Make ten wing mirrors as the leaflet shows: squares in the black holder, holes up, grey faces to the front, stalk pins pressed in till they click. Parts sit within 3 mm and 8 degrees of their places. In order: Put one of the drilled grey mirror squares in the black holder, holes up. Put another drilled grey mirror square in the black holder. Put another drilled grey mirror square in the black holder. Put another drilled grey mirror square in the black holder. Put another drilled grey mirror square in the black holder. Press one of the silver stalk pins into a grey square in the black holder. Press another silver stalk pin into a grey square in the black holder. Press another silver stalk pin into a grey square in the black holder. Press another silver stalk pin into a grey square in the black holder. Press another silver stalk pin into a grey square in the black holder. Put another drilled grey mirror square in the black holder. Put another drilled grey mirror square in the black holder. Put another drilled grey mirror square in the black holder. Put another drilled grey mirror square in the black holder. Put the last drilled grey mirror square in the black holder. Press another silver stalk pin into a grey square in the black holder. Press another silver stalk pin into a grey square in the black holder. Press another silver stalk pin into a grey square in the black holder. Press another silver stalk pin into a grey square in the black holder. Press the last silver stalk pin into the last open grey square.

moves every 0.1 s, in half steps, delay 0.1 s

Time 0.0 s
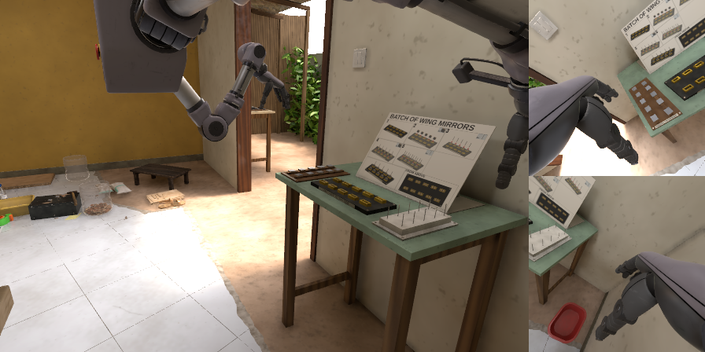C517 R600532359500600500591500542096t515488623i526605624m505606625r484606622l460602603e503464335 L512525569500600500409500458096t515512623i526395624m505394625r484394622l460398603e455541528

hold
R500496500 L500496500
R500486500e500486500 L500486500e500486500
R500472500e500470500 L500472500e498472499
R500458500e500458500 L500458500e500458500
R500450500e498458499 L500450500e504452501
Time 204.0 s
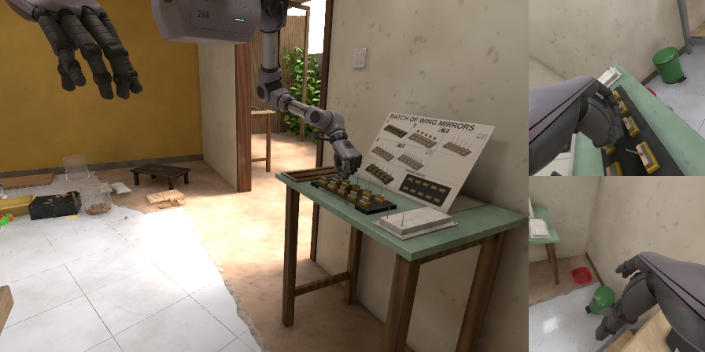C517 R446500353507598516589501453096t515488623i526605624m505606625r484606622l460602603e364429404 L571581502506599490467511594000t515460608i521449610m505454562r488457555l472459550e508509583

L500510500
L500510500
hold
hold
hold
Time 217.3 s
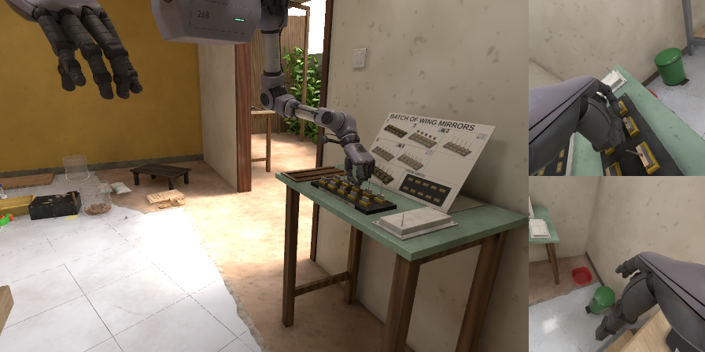C517 R446500353507598517589501454096t515488623i526605624m505606625r484606622l460602603e364429404 L578580489504600492467509594004t515467608i522441609m505457574r489460566l473463559e511515569

L524466420504500501500
L529492401506500502500
L529506394505502504500
L532506390505500504500
L532506393504500501500
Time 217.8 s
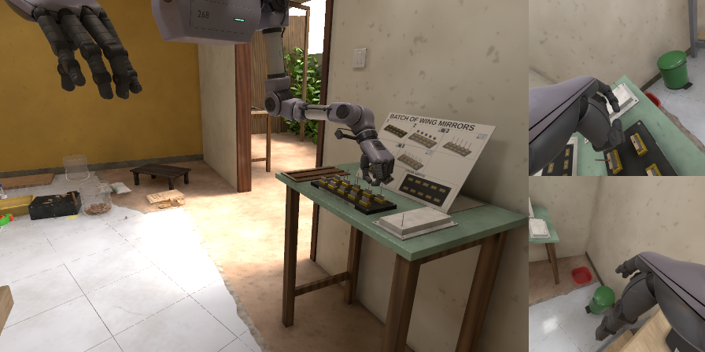C517 R446500353507598516589501453096t515488623i526605624m505606625r484606622l460602603e364429404 L586575464501600496467505594004t515467608i522441609m505457574r489460566l473463559e518520541

L530506392504500501500
L529508394504500501500
L528508398504500501500
L524520417
L516536444503500500500
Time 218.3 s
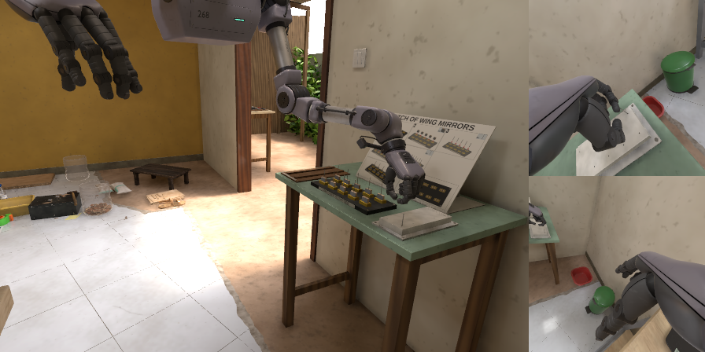C517 R446500353507598516589501453096t515488623i526605624m505606625r484606622l460602603e364429404 L593578437500600499467501595004t515467608i522441609m505457574r489460566l473463559e528513513

L507552475
L502556491
L500550503
L500536503
L500520500
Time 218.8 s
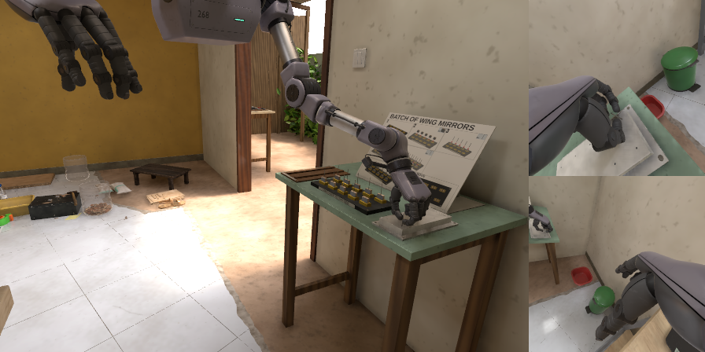C517 R446500353507598516589501454096t515488623i526605624m505606625r484606622l460602603e364429404 L594590434500600500467500595004t515467608i522441609m505457574r489460566l473463559e533509506

hold
hold
hold
Lt501497500i500503500
Lt501495500i500505500
hold
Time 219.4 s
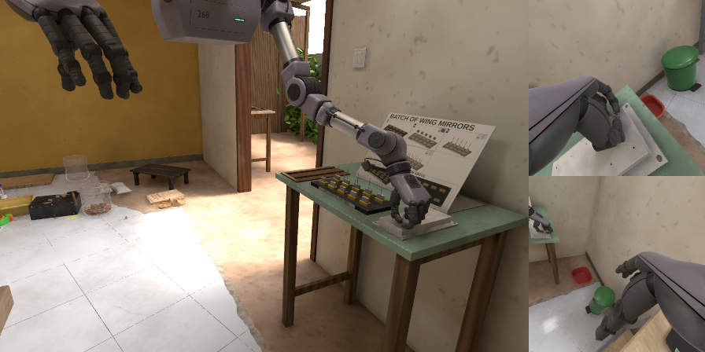C517 R446500353507598516589501453096t515488623i526605624m505606625r484606622l460602603e364429404 L594591434500600500467500594001t515466608i522442609m505457574r489460566l473463559e533508505

Lt500497500i500505500
Lt500497500i500505500
hold
Lt500497500i500501500
Lt501496498i500505497m500500499r500500499
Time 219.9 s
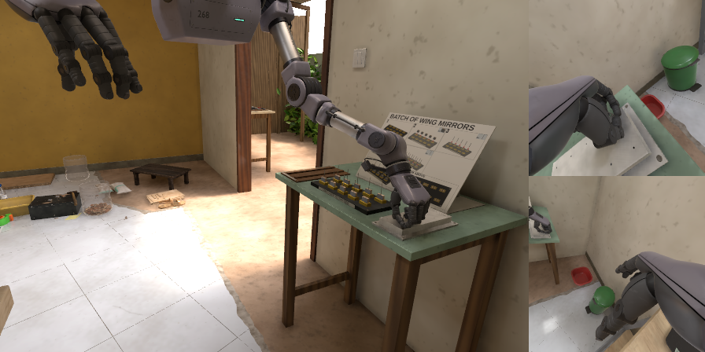C517 R446500353507598516589501453096t515488623i526605624m505606625r484606622l460602603e364429404 L594591434500600500467500594000t516461608i521448610m505457574r489460566l473463559e533508506

Lt502490494i499511492m500500497r500500497l500500498
Lt503485490i499516487
Lt502487492i499514489m500500497r500500497l500500497
Lt503486492i499516488m500500497r500500497
Lt503484491i499518487m500500497l500500498
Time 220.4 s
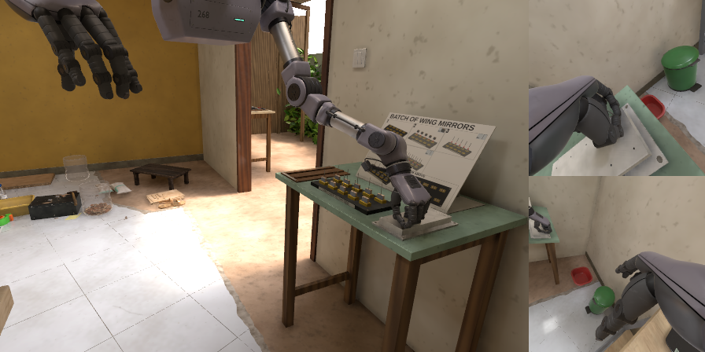C517 R446500353507598516589501453096t515488623i526605624m505606625r484606622l460602603e364429404 L594591434500600500467500594000t516460607i521448610m505457570r489459562l473463556e533508505

Lt503483490i499518486m500500497r500500497l500500498
Lm500500497l500500498
L500494503m500500497r500499497l500499498
L500478503
L500466503m500499498r500499498l500499498
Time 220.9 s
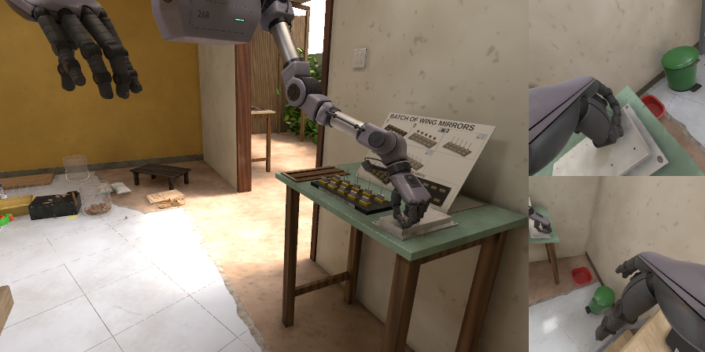C517 R446500353507598516589501453096t515488623i526605624m505606625r484606622l460602603e364429404 L594589434500600500467500594000t515459608i521449610m505457565r488459558l473462553e533509506

L500464503
L500472503m500499498r500499499l500499498
Lt503485491i499517486r500499499
L500496497t502490494i499513490m500499498r500499499l500499499
Lt501494497i499510493r500499499l500499499
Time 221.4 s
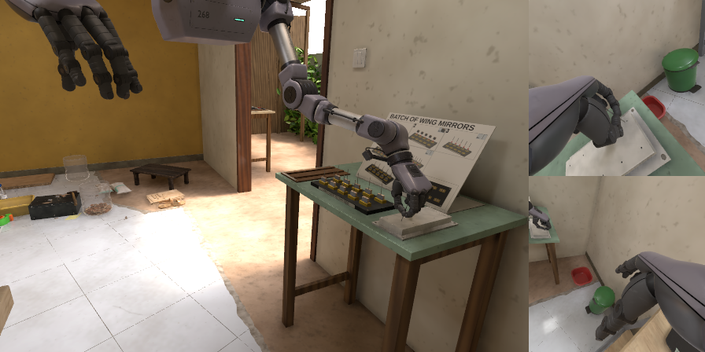C517 R446500353507598516589501454096t515488623i526605624m505606625r484606622l460602603e364429404 L594583434500600500467500594000t515460607i521449610m505455562r488457556l472461551e531510508

hold
hold
L494480518498500499500m500500501
L487464543
L478474581495500496500t501492496l500500501
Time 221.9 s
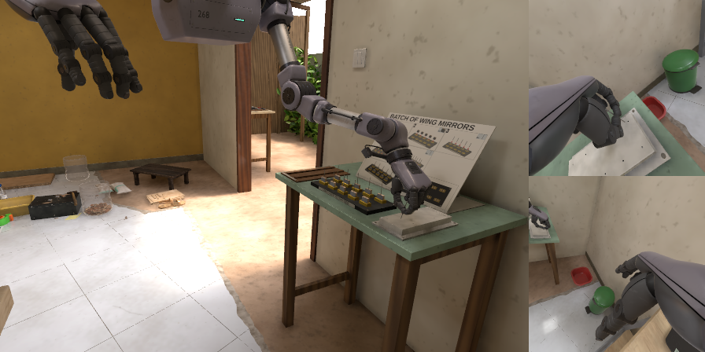C517 R446500353507598516589501453096t515488623i526605624m505606625r484606622l460602603e364429404 L594580436501600499467501594000t515460608i521449610m505455562r488457555l472460550e529511510

L475490604491500495500t502490495i499512491
L473500620489500494500t502488494i499514490
L473502620489500494500t503487493i499515488
L474502612489500494500t503485491i499517486
L476504603491500495500t504483490i499518485
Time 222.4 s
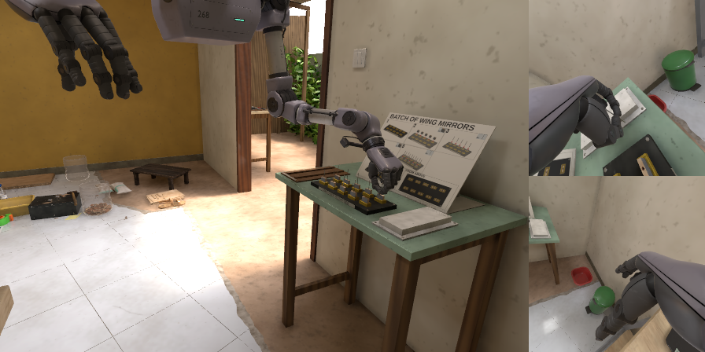C517 R446500353507598517589501454096t515488623i526605624m505606625r484606622l460602603e364429404 L587578463506599492467510594000t515460608i521449610m505455563r488457555l472460551e518520538

L484512573495500496500
L489520544497500498500
L494516518t503485491i499517486
Lt502490495i499513490m500500499l500500499
Lt501494497i499509493
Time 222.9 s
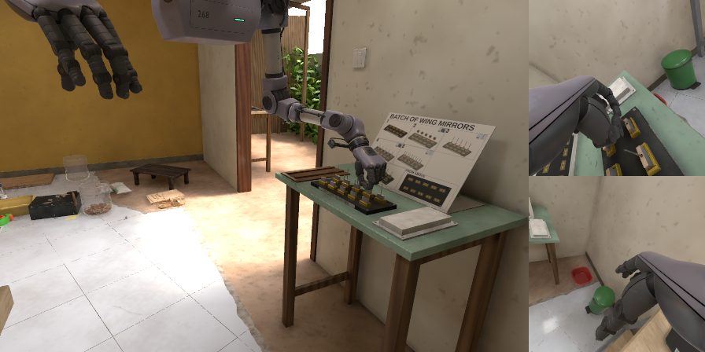C517 R446500353507598517589501453096t515488623i526605624m505606625r484606622l460602603e364429404 L583581477509599488468514594000t515460608i521449610m505455563r488457555l472460551e513518557

hold
L500502500
L500504500m500500501
L498508499
L498508499
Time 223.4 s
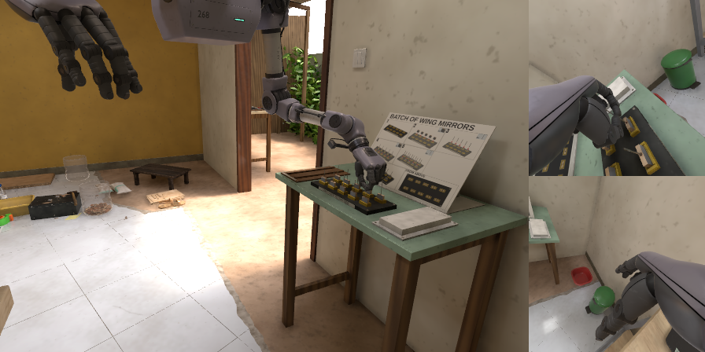C517 R446500353507598517589501453096t515488623i526605624m505606625r484606622l460602603e364429404 L583582477509599488468514594000t515460608i521449610m505455562r488457555l472460550e513518557

L500508500
L500506500
hold
hold
hold
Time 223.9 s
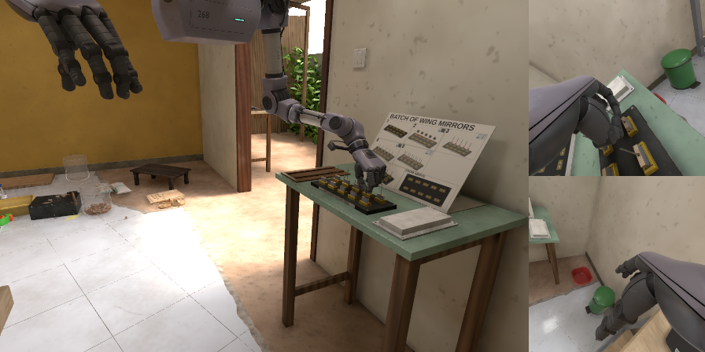C517 R446500353507598516589501454096t515488623i526605624m505606625r484606622l460602603e364429404 L583583476509599488468514594000t515460607i521449610m505455563r488457555l472460550e513519556

L500504500
L499506502
L499508502
L498510503t502491497i499511492l500500501
L498510503t503489495i499513490
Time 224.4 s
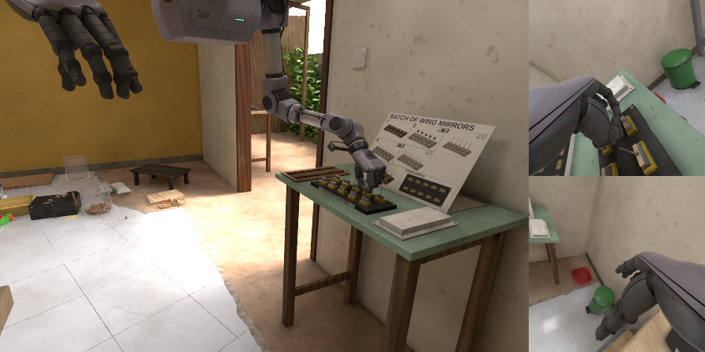C517 R446500353507598516589501453096t515488623i526605624m505606625r484606622l460602603e364429404 L583584477509599488468515594000t515460607i521449609m505455563r488457555l472460550e513519556

L498512503t503487494i499514489
L498512503t503486493i499516487
L496514502t504484492i499517486
L495516504t504483491i499518485
L494518505
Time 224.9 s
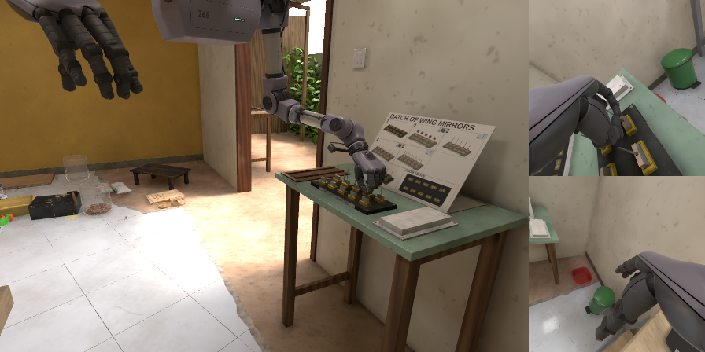C517 R447500353507598516589501454096t515488623i526605624m505606625r484606622l460602603e364429404 L583585476509599487468515593000t515460607i521449609m505455563r488457555l472460551e513519556

L495520506
L494522505
L492522507t504482491i499517487
L494518505
hold
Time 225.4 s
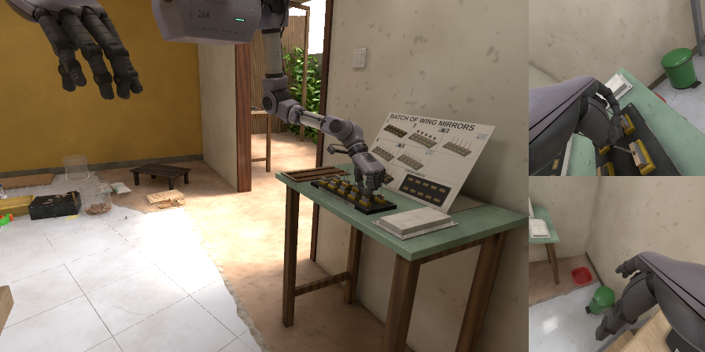C517 R447500353507598516589501453096t515488623i526605624m505606625r484606622l460602603e364429404 L583586477509599487468515593000t515460607i521449609m505455563r488457555l472460551e513519556

hold
L498508503t501491496i499510494
L499502502t500501500i500501500
L500500500i500499500
Lt500501500
Lt500501500i500498500
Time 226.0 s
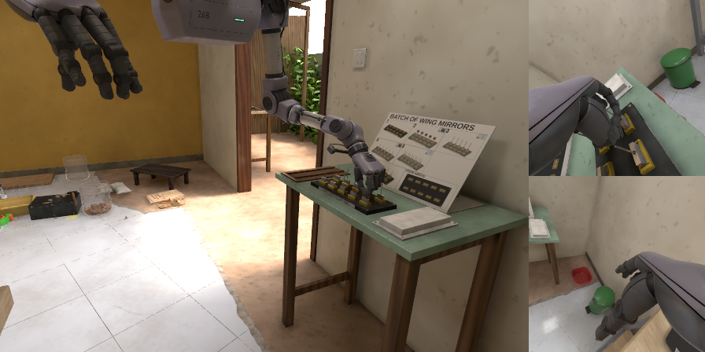C517 R446500353507598517589501453096t515488623i526605624m505606625r484606622l460602603e364429404 L583586477509599488468514594000t515461607i521448609m505455563r488457555l472460551e514519555

Lt500502500i500498500
Lt500505500i500495500
Lt501505501i501493500m500501505r500502504l500501504
L500500500m500501506r500503506l501503505
Lm500500506r500502507l501502506
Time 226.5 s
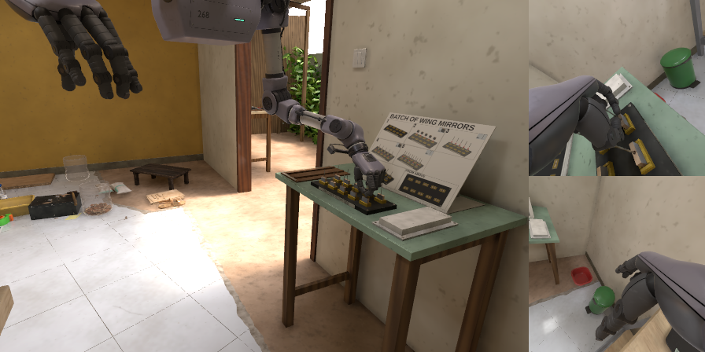C517 R446500353507598516589501454096t515488623i526605624m505606625r484606622l460602603e364429404 L583586477509599488468514594002t515466607i522442609m505455565r488458558l472461553e514519555

Lm500500506r500501506l500501504
L500496500m500501505r500501504l500500503
L500474500m500501504r500500503
L499446502t500502500i500498500l500500501
L489418501t500505500i501495500r500500501
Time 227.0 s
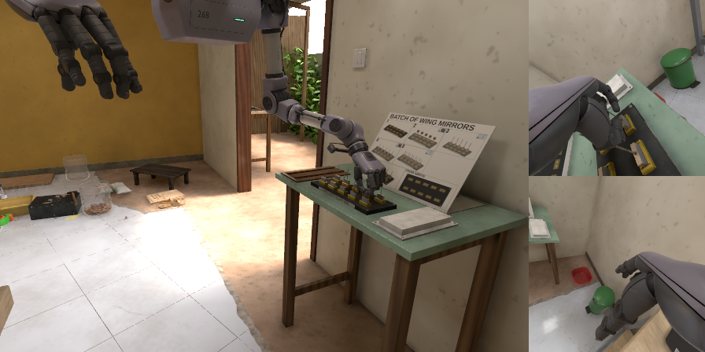C517 R446500353507598516589501454096t515488623i526605624m505606625r484606622l460602603e364429404 L583582477509599488468514594004t516467608i522440610m505457574r489460565l473462559e513518557

L476402502t500508500i501492500
L445410503t500510500i501490500
L422432506t500510502i501491500
L422454506t500506501
L445470503t500503500
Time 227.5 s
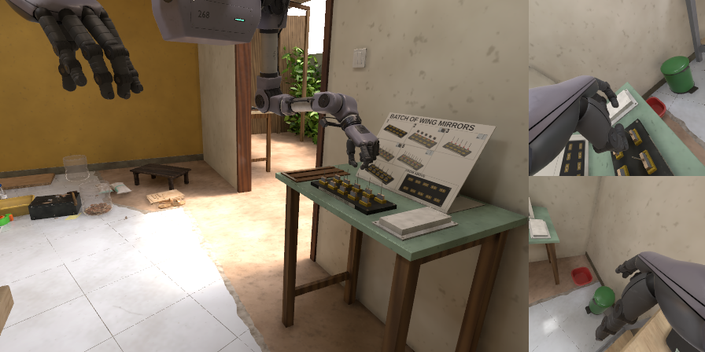C517 R446500353507598517589501454096t515488623i526605624m505606625r484606622l460602603e364429404 L571561478509599488468514593022t516479609i523428610m505456574r489460566l473462559e499518561

L474484500
hold
hold
hold
hold
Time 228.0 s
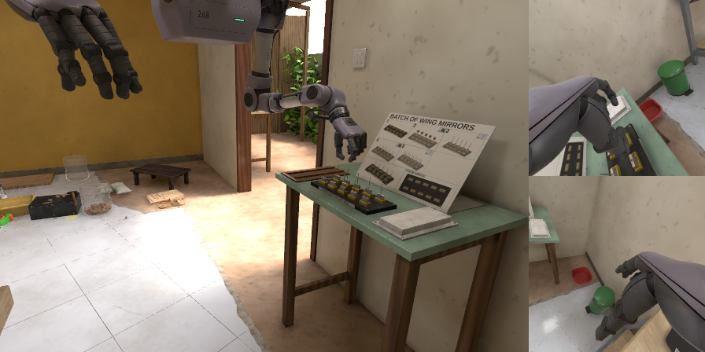C517 R446500353507598517589501454096t515488623i526605624m505606625r484606622l460602603e364429404 L566558478509599488468514594024t516481608i523426610m505456574r489460566l473462559e496517560

hold
hold
hold
hold
hold
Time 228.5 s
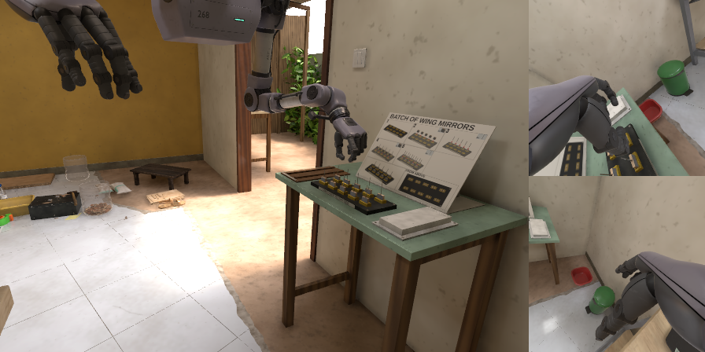C517 R446500353507598516589501453096t515488623i526605624m505606625r484606622l460602603e364429404 L566558478509599488468514594024t516481608i523426610m505456574r489460566l473462559e496517560

hold
hold
hold
hold
hold
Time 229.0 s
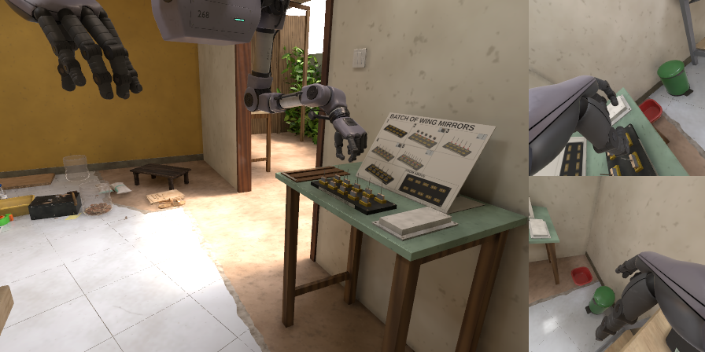C517 R446500353507598516589501453096t515488623i526605624m505606625r484606622l460602603e364429404 L566558478509599488468514594024t516481608i523426610m505456574r489460566l473462559e496517560

done
